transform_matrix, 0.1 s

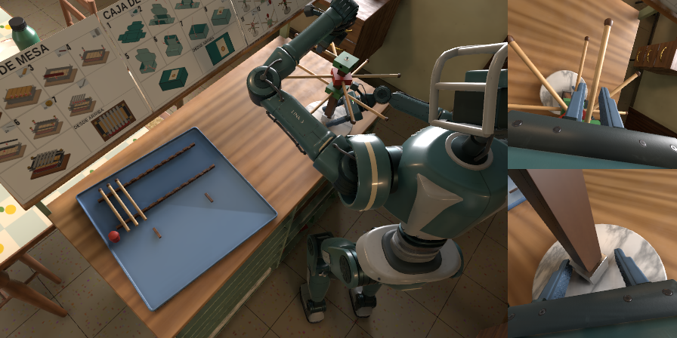R 497 119 860, 3 85 -52, 100 -4 0, 67. L 550 186 1148, 41 0 -91, 65 -70 30, 22. Base. Camera -382 544 1916, 53 -10 -84, -11 -99 4
right matrix: 0.018 0.999 0.031 0.497 0.523 -0.036 0.851 0.119 0.852 0.001 -0.524 0.860; gripper: 0.067
left matrix: 0.640 0.647 0.415 0.550 0.712 -0.702 -0.003 0.186 0.290 0.297 -0.910 1.148; gripper: 0.022
base: 0.000 0.000 0.000

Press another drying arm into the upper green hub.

right matrix: 0.017 0.999 0.028 0.495 0.571 -0.033 0.820 0.115 0.821 0.002 -0.571 0.833
left matrix: 0.653 0.645 0.398 0.536 0.703 -0.711 0.001 0.220 0.283 0.279 -0.918 1.151
